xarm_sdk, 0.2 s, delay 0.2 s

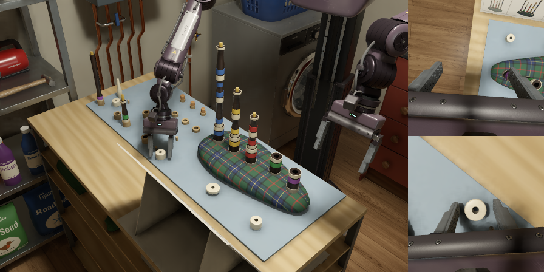R 642 -271 29, 33 20 -92, 51 -86 0, 55. L 611 302 289, 34 -5 -94, -15 -99 0, 110. Base. Camera 1389 499 903, -63 -49 -60, -61 79 0
right.set_servo_cartesian([642.3, -270.9, 29.2, -180.0, -22.7, 30.6])
right.set_gripper_position(427)
left.set_servo_cartesian([611.5, 301.7, 289.4, -179.8, -20.0, -9.0])
left.set_gripper_position(850)
base.move(0.0, 0.0, 0.0)

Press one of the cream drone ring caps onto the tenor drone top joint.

right.set_servo_cartesian([641.5, -271.4, 29.9, -179.9, -23.0, 30.6])
right.set_gripper_position(118)
left.set_servo_cartesian([610.9, 301.2, 290.0, -179.8, -20.0, -9.0])
base.move(0.0, -0.1, 0.0)
